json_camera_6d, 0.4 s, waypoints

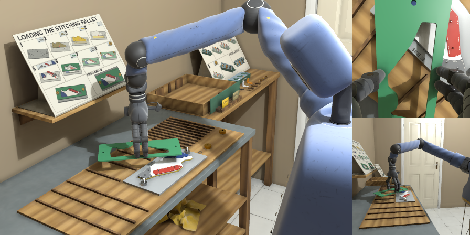R -132 101 1655, 3 92 39, 11 39 -92, 97, tips 0 -62 177, 15 58 178, -15 58 178. Base. Camera 826, -3 -92 -39
{"arm": {"position": [-0.132, 0.101, 1.655], "rotation": [0.993, -0.073, 0.091, 0.113, 0.386, -0.916], "gripper": 0.097, "thumb": [0.000, -0.062, 0.177], "index": [0.015, 0.058, 0.178], "middle": [-0.015, 0.058, 0.178]}, "base": [0.000, 0.000, 0.000]}

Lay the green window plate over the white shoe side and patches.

{"arm": {"position": [-0.104, 0.107, 1.639], "rotation": [0.907, 0.137, -0.399, -0.420, 0.369, -0.829], "gripper": 0.082, "thumb": [0.000, -0.041, 0.176], "index": [0.015, 0.042, 0.177], "middle": [-0.015, 0.042, 0.178]}, "base": [0.000, 0.000, 0.000]}
